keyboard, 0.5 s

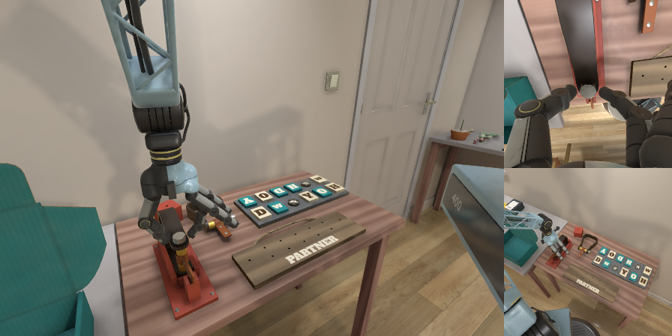R -176 346 462, 0 100 0, 94 0 35, 37, tips 0 -31 176, 30 125 156, 0 29 178, -30 125 157. Camera 497, -1 38 93, 100 2 0

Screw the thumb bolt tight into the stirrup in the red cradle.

> d1 f2 q30 x1
